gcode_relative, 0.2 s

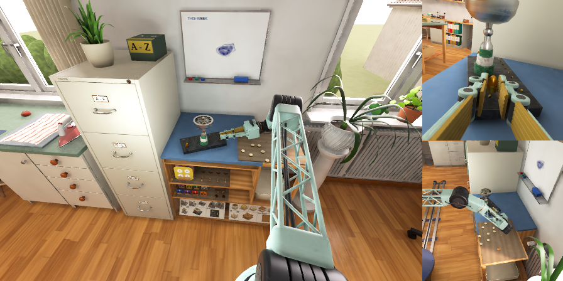R 863 -453 69, 45 87 -20, 89 -46 0, 19. Base. Camera 53 164 816, 66 -42 -62, -54 -84 0

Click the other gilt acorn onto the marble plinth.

G91 G1 X0.3 Y1.2 Z-0.7 A0.3 B-0.2 C-0.5 S9.1
